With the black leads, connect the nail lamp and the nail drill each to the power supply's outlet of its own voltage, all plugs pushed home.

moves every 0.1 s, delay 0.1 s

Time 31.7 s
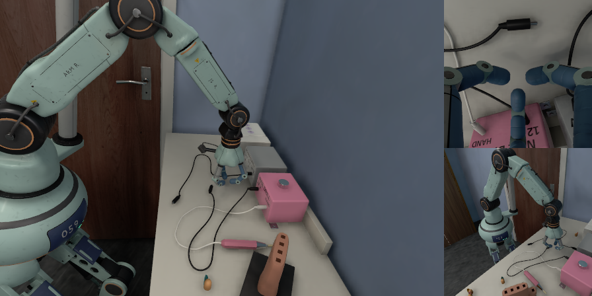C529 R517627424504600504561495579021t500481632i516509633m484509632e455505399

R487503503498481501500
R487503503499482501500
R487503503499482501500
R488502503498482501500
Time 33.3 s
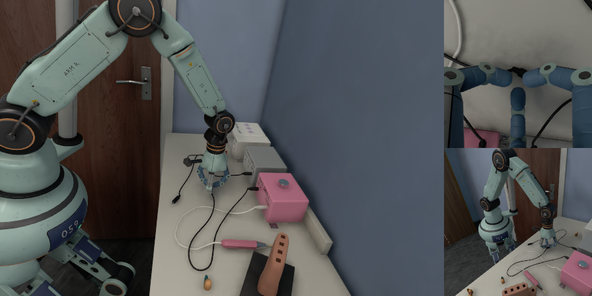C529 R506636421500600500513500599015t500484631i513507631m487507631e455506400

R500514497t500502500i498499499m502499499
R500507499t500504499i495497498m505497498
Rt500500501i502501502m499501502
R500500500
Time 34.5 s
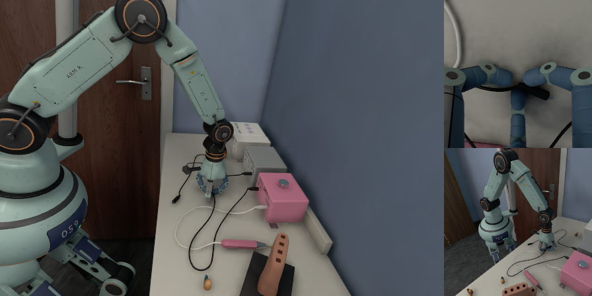C529 R506639420500600500514500599013t500486633i513507633m487507633e457508400

Rt500504500i496498500m504497500
Rt500501499i497498498m503498498
Rt500503497i494497496m506497496
Rt500505497i492496495m508496495
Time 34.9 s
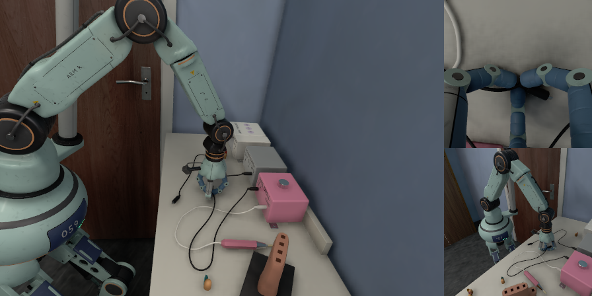C529 R506639420500600500514500599006t500490632i510505632m490505632e457508400

hold
Rt500502499i495498497m504498497
Rt500501500i496499498m503498498
hold
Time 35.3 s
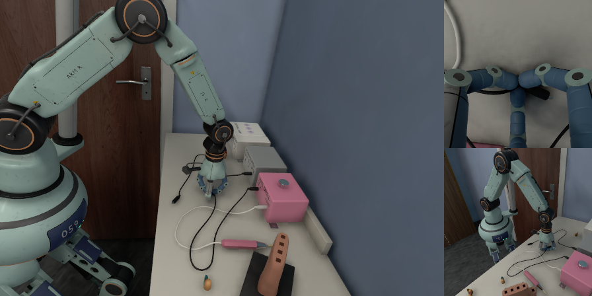C529 R506639420500600500514500599004t500491631i509504632m491505632e457508400

Rt500501500i497499499m503499499
hold
hold
R500494500
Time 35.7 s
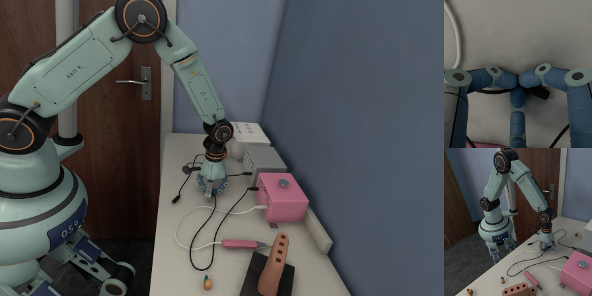C529 R506639420500600500514500599005t500491632i510504632m490505632e457508400

R500484500
R500475503501502499500
R501471507502506498500
R503476512503511496500
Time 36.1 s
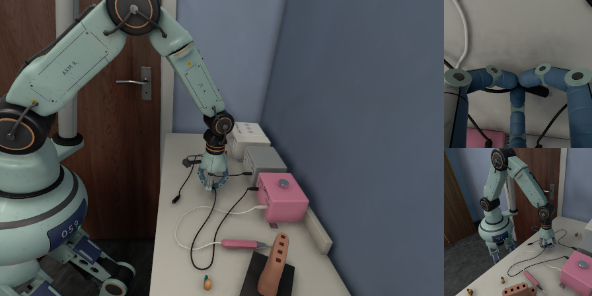C529 R506630422502600501518499598005t500491632i510504632m490505632e452502399

R504488517504515495500
R504497519505516495500
R505499520505517495500
R505498521504518495500
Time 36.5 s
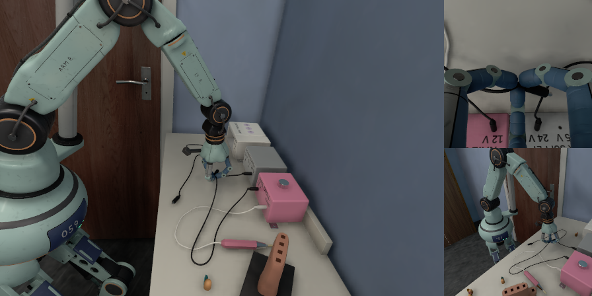C529 R508626430511599506540490591005t500491632i510504632m490505632e449500401

R504499522504518496500
R505500522504518498500
R506500522504518499500
R505500523504518500500
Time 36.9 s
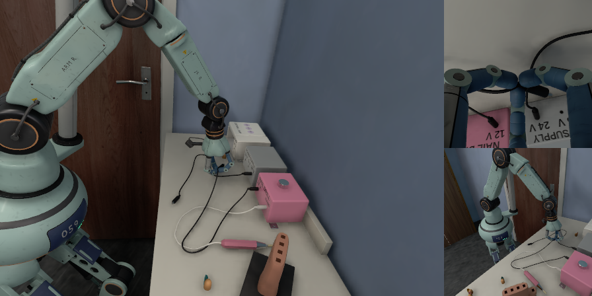C529 R511626440517598507564484575005t500491632i510504632m490505632e450502405

R505500523504518501500
R506500522504518502500
R506501523503518502500
R506501522502518503500i496499498m504498498
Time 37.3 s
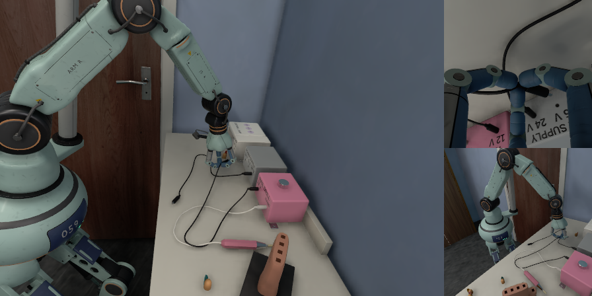C529 R514626451516598507584483551005t500491632i510504632m490505632e452505410

R505501523501518504500i497499498m503499498
R505502522500518505500
R506502521499518505500
R507503521499517505500
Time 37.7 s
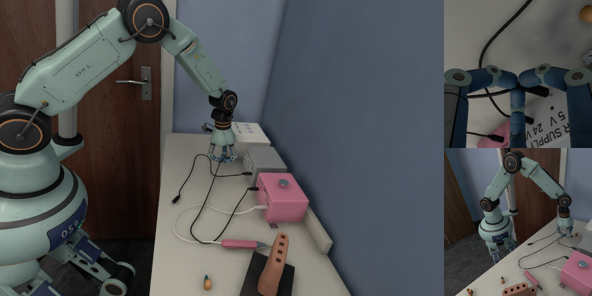C529 R516627459511599504595489529005t500491632i510504632m490505632e455511417

R508504521499517505500
R512507517499513504500
R517509510500507502500
R515508504
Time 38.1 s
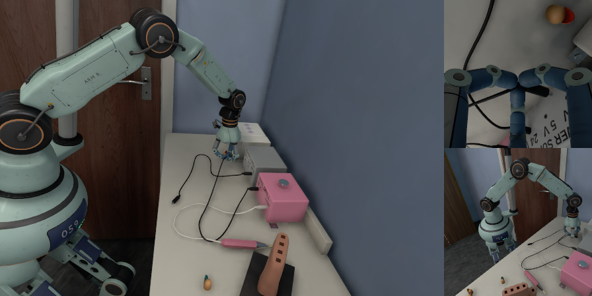C529 R522629466505600501599495511005t500491632i510504632m490505632e460520422

hold
R501501501500500500500
hold
R500500500
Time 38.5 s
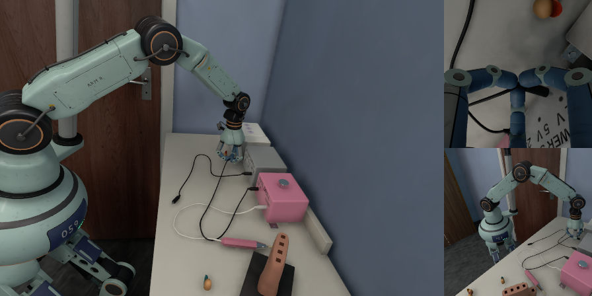C529 R524631467505600501599495510005t500491632i510504632m490505632e461522423

hold
R501499500500501499500
R504499501500502498500
R506500501501503498500
R508500501501502498500
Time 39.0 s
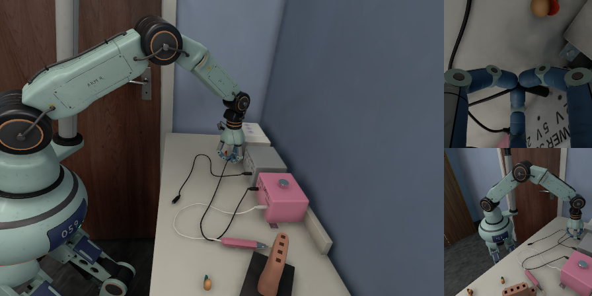C529 R525630467507600501599493508005t500491632i510504632m490505632e461522423

R509500501500501498500
R509500502
R508500502
R509500502500499500500
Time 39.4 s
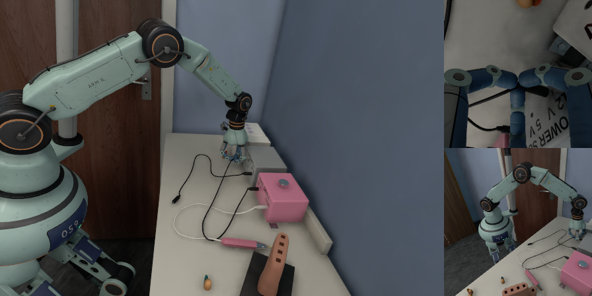C529 R529630467509600501599491506004t500491632i510503632m490504632e462524423

R510500502i496500498m504499498
R511499502t500503498i495500497m505499497
R511499501t500505498i494500497m506499497
Ri493500497m507499496
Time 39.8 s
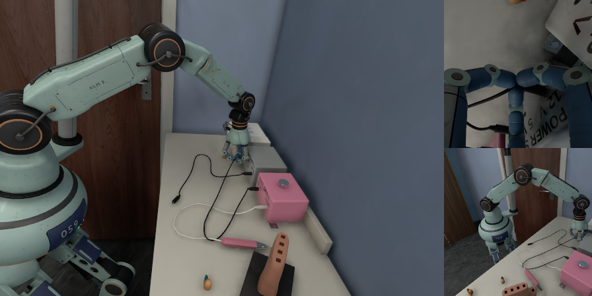C529 R531630468508600501599492507004t500489632i510501631m490502632e464527424

Rt500507497i492501496m508499495
hold
Rt500506497i493501497m507500496
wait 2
R502499500i495500497m506500496
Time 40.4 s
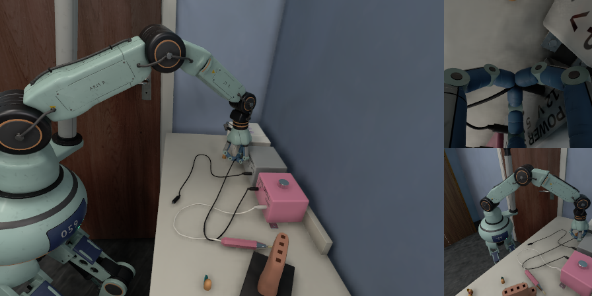C529 R531630468509600501599491507004t500489632i509500631m491501632e464527424

R499500500t500504498i497502498m504501497
R498500500500500499500t500498500i503505500m499504499
R498498499t500493501i506507501m495506501
R495493499501500498500t500492501i506507501m494506501
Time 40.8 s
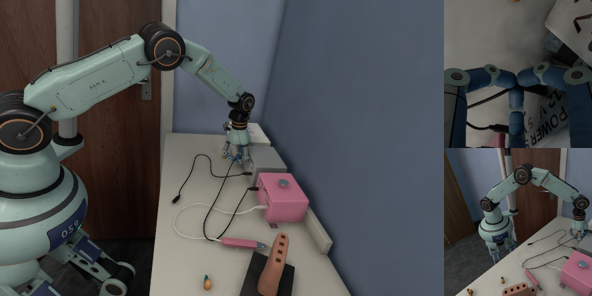C529 R530630467510599501599490507009t500487632i512504632m489505632e463525423

R489488497501500497500i505507501
R481485489502499495500t500498500i502503501
R475484480504499491500
R471489469506499489500
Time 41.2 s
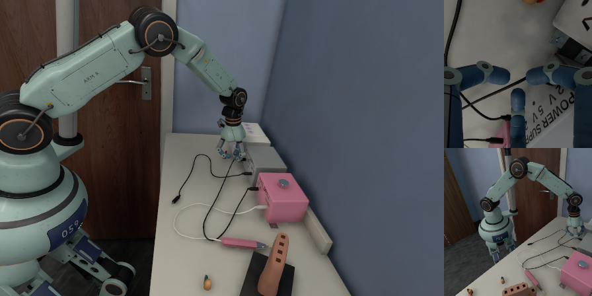C529 R523624463519598505598480508021t500481633i516510633m484509633e455512418

R469495462506499488500t500501500
R468499461505498492500
R467501460503498496500
R470502461499499501500
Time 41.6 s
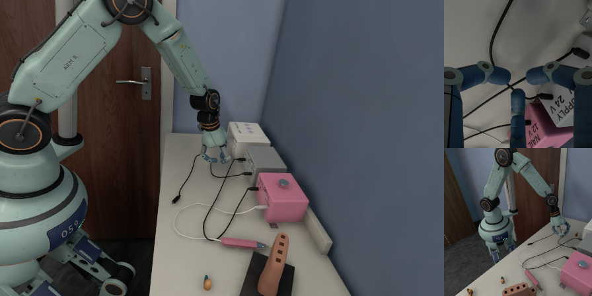C529 R509623447532594513594467508021t500482633i516509633m484509633e444498406

R471503461496499505500
R471505461495499507500
R471506461495498509500
R472506461495498510500
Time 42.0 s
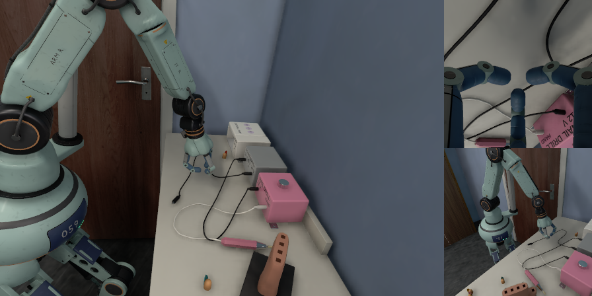C529 R495625429523597508596476512020t500482633i516509633m484509633e439493399

R472507462495499511500
R474508465495499512500
R477508468495499512500
R482507476496499509500
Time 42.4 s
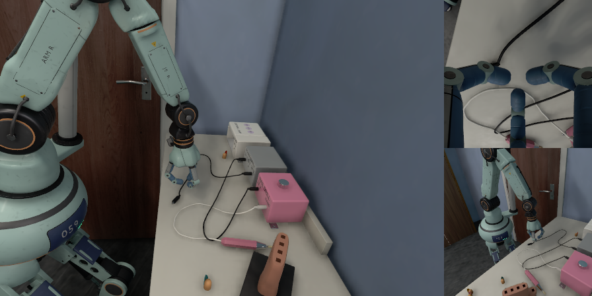C529 R483628414506600502599493515020t500482633i516509633m484509633e438491394

R488505483497499506500
R494502491
R498500498499500502500
R500500500
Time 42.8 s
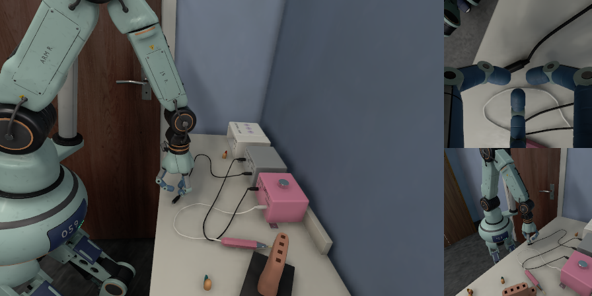C529 R479629409500600500599500516020t500482633i516509633m484509633e439492393

hold
hold
hold
R502506504t500502499i498498498m502499498
R504512507500499500500t500504498i495497497m505497497
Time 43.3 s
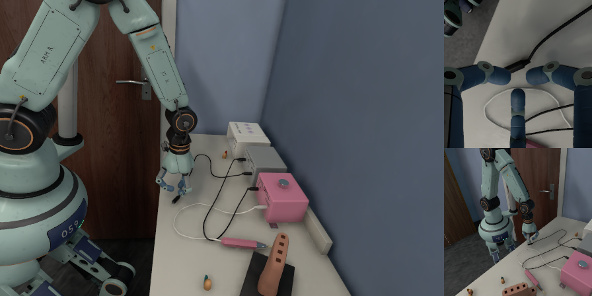C529 R479630410500600500599500515020t500482633i516509633m484509633e440493393

R505517508t500501499i498499499m502499499
R504519507500499500500t500502499i497498499m503498499
R502517505t500499501i501501501m499501501
R500513502
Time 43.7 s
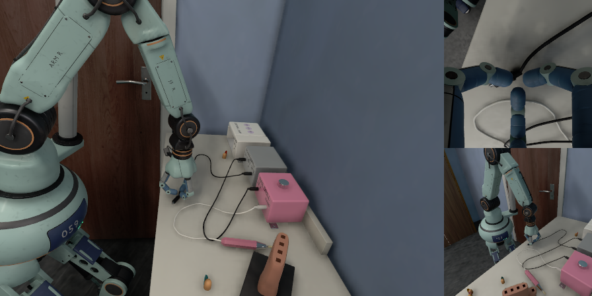C529 R481637413500600500599501517013t500485631i512507631m488507631e447498396

R500507500
Ri501500501m499500501
hold
hold
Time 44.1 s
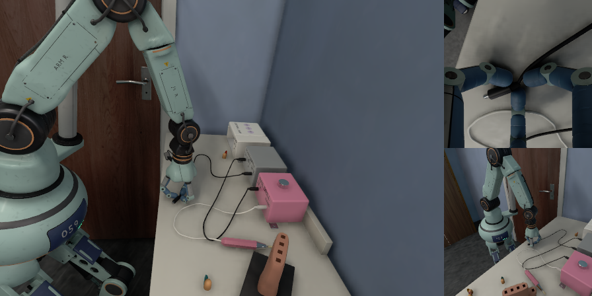C529 R481639413500600500599500517015t500484632i513508632m487508632e448499397

Rt500499501i501500501
Ri497498501m503498501
hold
Ri496498501m504498501
Rt500501500i499500500m501500500
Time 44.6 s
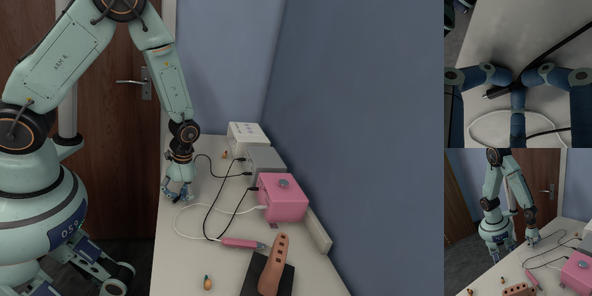C529 R481639413500600500599500517011t500484632i511506632m489506632e448499397

Rt500504499i497498498m503498498
Rt500506497i494497495m506497495
Rt500506497m506496495
Rt500504499i496498498m504497498
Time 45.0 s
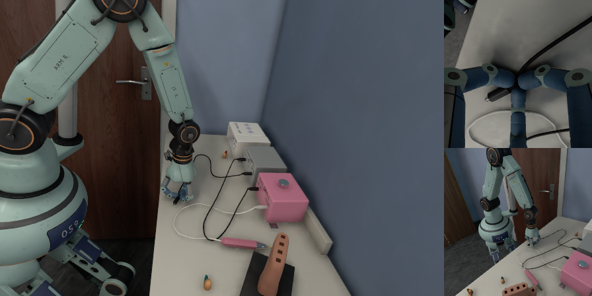C529 R481640413500600500599500517004t500488631i507504629m492505630e448499397

Rt500501500i500500501m501499500
hold
Rt500501500
hold
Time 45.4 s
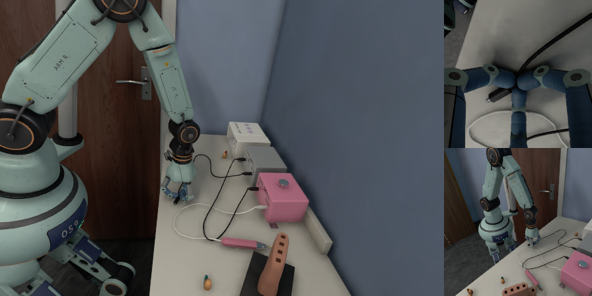C529 R481639413500600500599500517004t500488631i507504630m492506631e448499397

Rm501498499
R500495500
R500485500
R500476503500498499500
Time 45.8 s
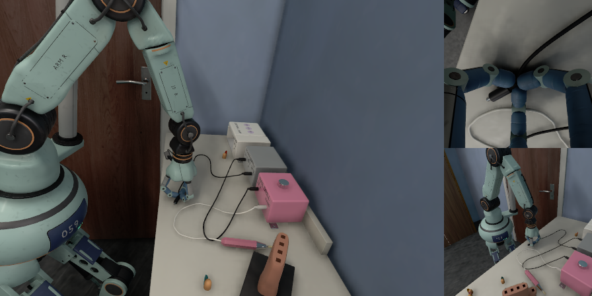C529 R481636413500600500599500517004t500488632i507504631m492506631e446497396

R500470508500495498500
R502473515500490496500
R503484521500486495500
R503492525499484495500
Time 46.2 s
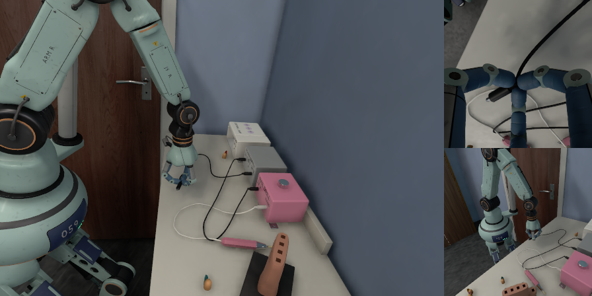C529 R482626419505600500595495530004t500488632i507504631m492506631e437491396

R503494527499483494500
R503494527500482493500
R503494526500482494500
R503494526500483494500
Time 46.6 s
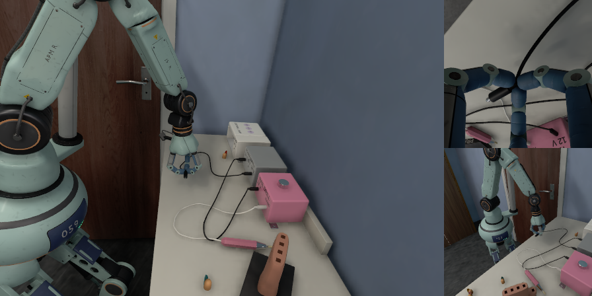C529 R484623431515599501583487555004t500488632i507504631m492506631e435491400

R503495525500483494500
R503495526499483494500
R503494526499483494500
R504495525499483493500
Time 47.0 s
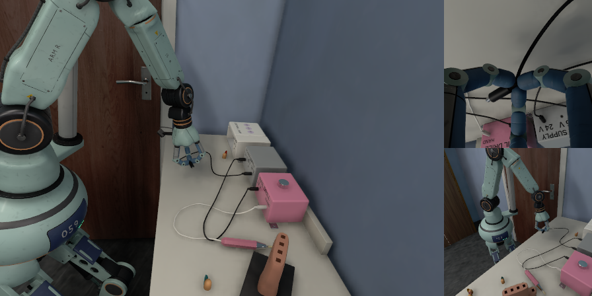C529 R486621442523597504564482575004t500488632i507504631m492506631e434491403

R504496525498483493500
R505496526497484494500
R506497527496484494500
R506498525495484493500
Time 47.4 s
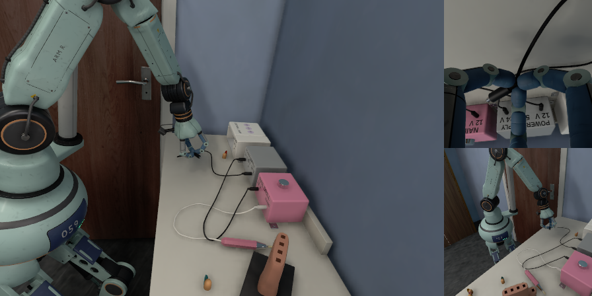C529 R489619454531595506541481589004t500488632i507504631m492506631e435492409

R506499525494484493500
R506499525493485494500
R507500525492485494500
R508501524491485495500
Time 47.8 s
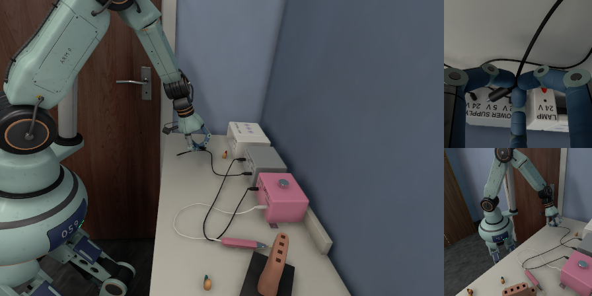C529 R493618465539592504517489598004t500488632i507504631m492506631e436495416

R509502523490485497500
R509503522490486499500
R509504519489487501500
R510504517488488503500
